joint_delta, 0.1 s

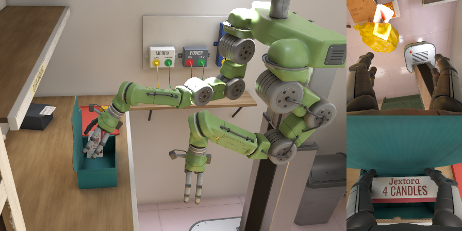R joints -23 3 77 28 10 -87 138, 680 -13 121, 61 -1 -79, -1 -100 1, 105, tips 18 -69 148, 18 52 149, -18 84 140, -18 -82 141. L joints 3 -62 86 95 114 157 -171, 330 202 64, 4 -3 -100, -20 -98 2, 126, tips 18 74 147, 18 -74 147, -18 -74 147, -18 74 147. Torso joints 694. Base. Camera 577 1055 851, -17 -85 -50, -99 16 5

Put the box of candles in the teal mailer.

R479528481485488504520499t500500500i500500500m500491504r500509504 L500500500500500500500500 B500500500
